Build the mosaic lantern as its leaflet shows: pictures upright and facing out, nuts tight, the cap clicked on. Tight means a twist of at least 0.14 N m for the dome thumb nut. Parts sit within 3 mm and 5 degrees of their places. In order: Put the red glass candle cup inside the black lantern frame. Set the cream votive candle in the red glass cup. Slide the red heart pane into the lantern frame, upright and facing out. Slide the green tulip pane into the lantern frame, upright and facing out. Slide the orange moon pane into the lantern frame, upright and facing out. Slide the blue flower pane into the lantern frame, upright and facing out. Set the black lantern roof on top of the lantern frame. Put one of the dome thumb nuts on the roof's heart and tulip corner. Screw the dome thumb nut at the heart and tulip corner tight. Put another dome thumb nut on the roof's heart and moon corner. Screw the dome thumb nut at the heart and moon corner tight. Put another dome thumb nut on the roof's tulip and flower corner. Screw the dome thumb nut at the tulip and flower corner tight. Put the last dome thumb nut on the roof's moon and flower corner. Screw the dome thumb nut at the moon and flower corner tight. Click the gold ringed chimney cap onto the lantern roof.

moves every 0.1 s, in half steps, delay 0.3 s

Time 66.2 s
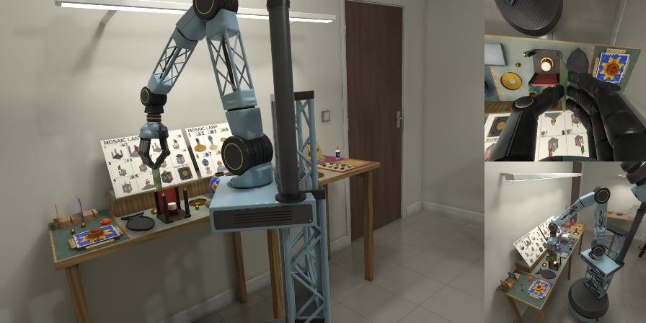C512 R404566582490599492418487444000t500488676i530510678m500509678r470509678e487427533

hold
hold
R500508500500500502500
R500516500498500502500
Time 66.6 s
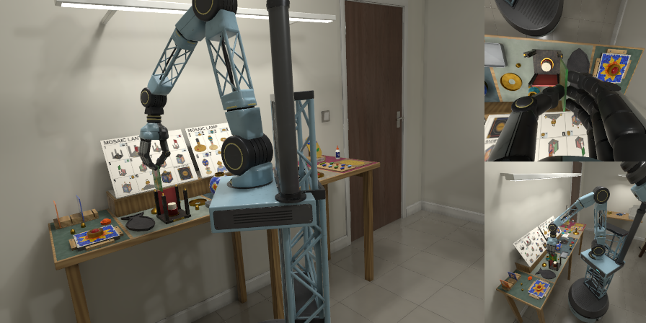C512 R404566582490599492418487444000t500488676i530510678m500509678r470509678e487428533

R500518500498500502500
R500518500
R500518500
R500516500
hold
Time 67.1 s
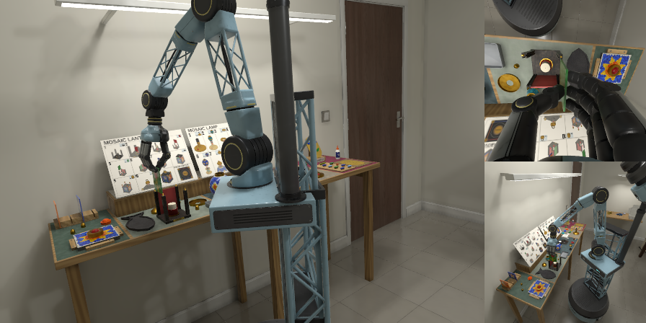C512 R404569582489599491418486444000t500488676i530510678m500509678r470509678e486428535

hold
hold
R500518500
R500538500
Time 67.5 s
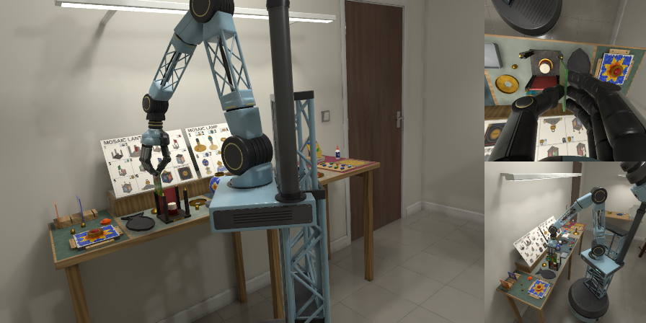C512 R404572582488599491419486444000t500488676i530510678m500509678r470509678e484428536

R500554500
R500558500
R500562500
R500562500
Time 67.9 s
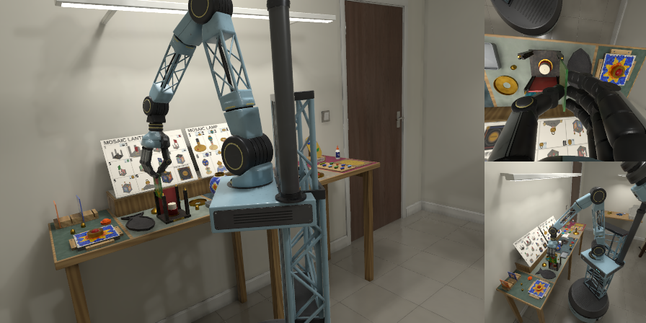C512 R404576582489599491419486444000t500488676i530510678m500509678r470509678e482429539

R500558500
R500550500
R500536500
R500522500
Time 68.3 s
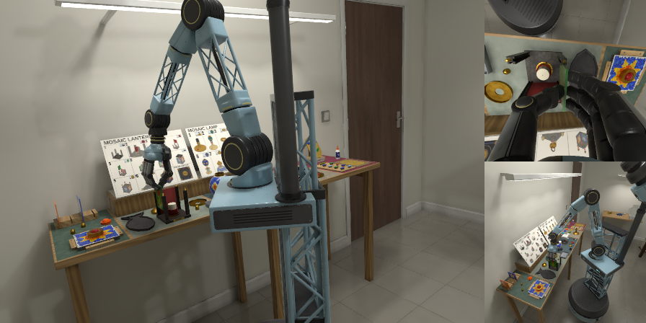C512 R404590582489599491419486444000t500488676i530510678m500509678r470509678e474432546

R502510500
hold
hold
hold
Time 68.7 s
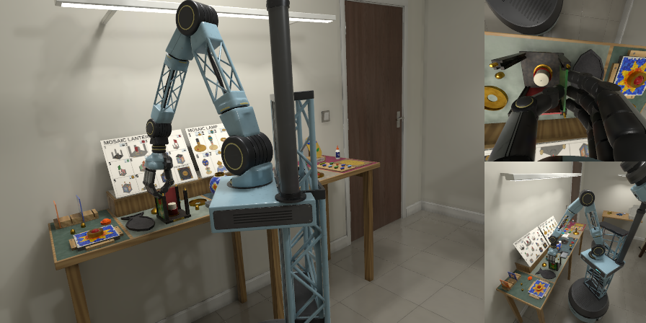C512 R404598582489599491419486444000t500488676i530509678m500509678r470509678e469435552

Rt500512495i500493498m500493498r500493498
Rt500499500i500499500m500499500r500499500
Ri500501500m500501500r500501500
hold
Rt500500499i500501499m500501499r500501499
Rt500499500i500501500m500501500r500501500
Rt500495500i500505500m500505500r500505500
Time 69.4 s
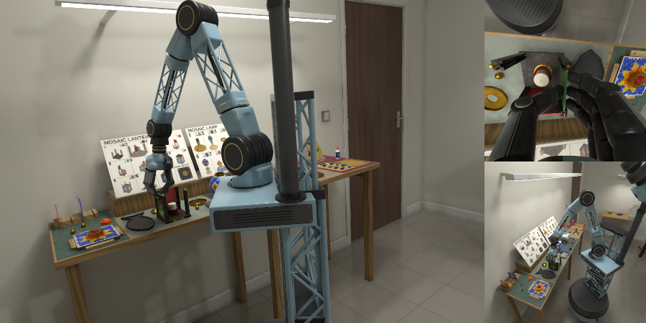C512 R404598582488599492419486444001t500486676i530510678m500510678r470510679e469435552

Rt500493500i500507500m500507500r500508500
Ri500505500m500505500r500506500
Rt500497500
hold
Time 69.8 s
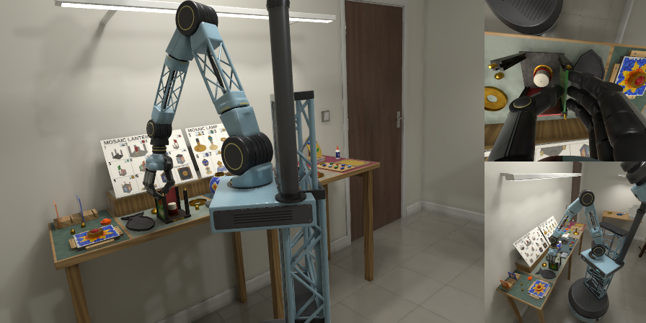C512 R404598582488599492419486444006t500484676i530513678m500513678r470513678e468435552

hold
R500490500
R500472500
R498452498
R494436499
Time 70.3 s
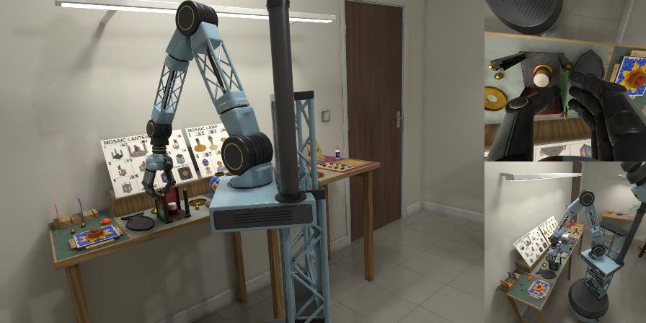C512 R404598582488599492419486444014t500480676i530517678m500517678r470518678e468435552

R474428502
R444428505
R416442507
R394466511
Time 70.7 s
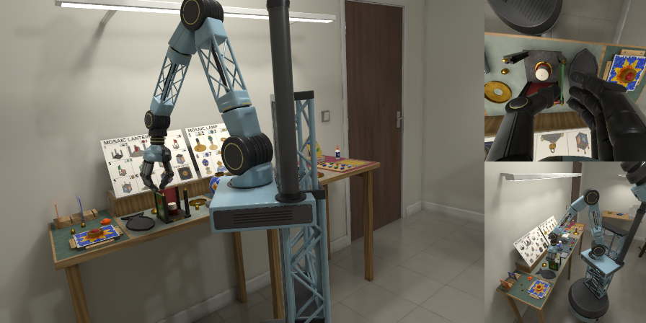C512 R403587582488599492419486444014t500480676i530517678m500517678r470518678e474432546

R384488510
R382504511
R382510509
R382512509e421542541
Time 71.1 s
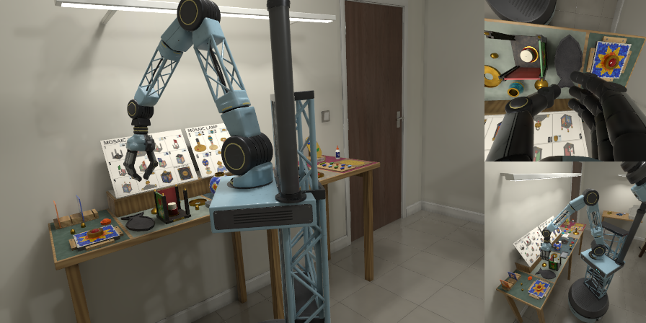C512 R384576584489599492418486444014t500480676i530517678m500517678r470518678e471432545

R382514511502500500500
R384514510
R382514511
R382514511
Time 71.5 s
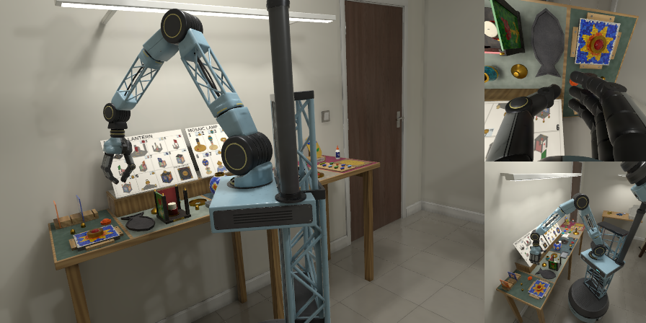C512 R359578586490599491418487444014t500480676i530517678m500517678r470518678e454440553

R384514510
R384514508
R382514509
R382516511
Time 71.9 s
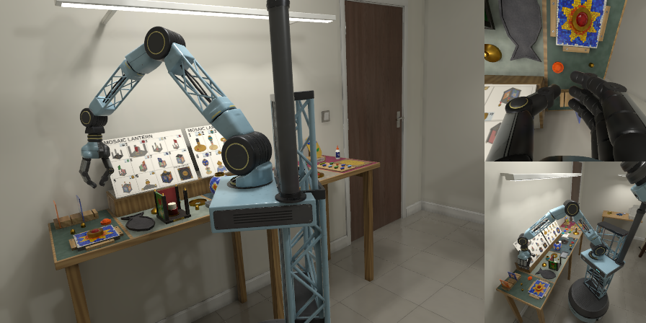C512 R333581588491599492418488444014t500480676i530517678m500517678r470518678e436452559

R384516510
R386516508
R394518509
R404522509
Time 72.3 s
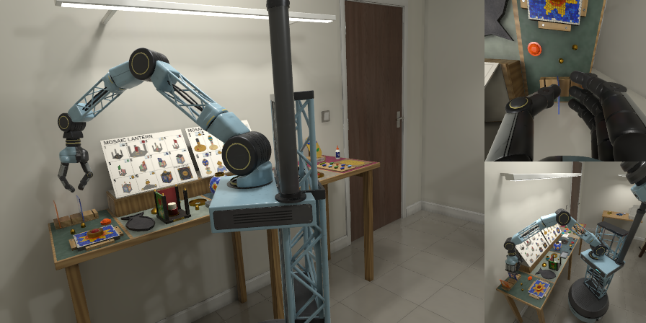C512 R308584591491599492418488444014t500480676i530517678m500517678r470518678e418468562

R424524508
R454530503
R480528501
hold
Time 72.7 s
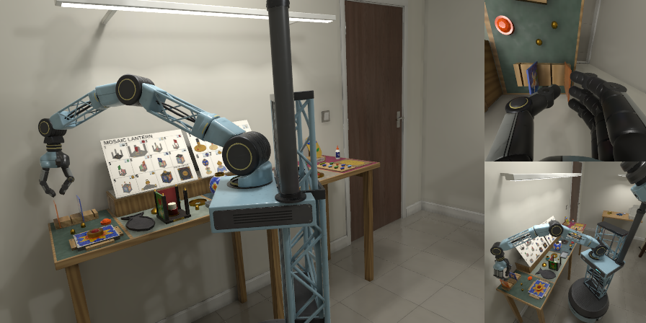C512 R286589592491599492418488444014t500480676i530517678m500517678r470518678e402489564

R500502502
hold
hold
hold
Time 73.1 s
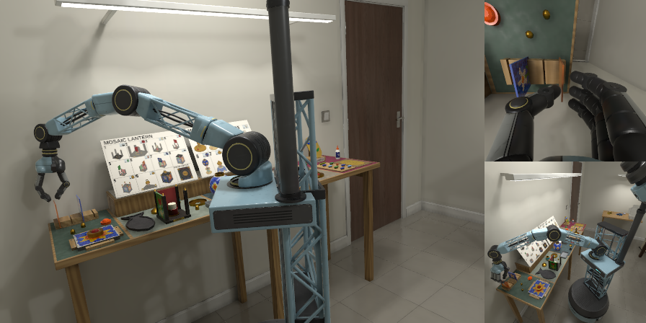C512 R282593593490599492418487444014t500480676i530517678m500517678r470518678e397498564

R500516500
R498530500502498498500
R498538500
R500534498500500500500
R502518500
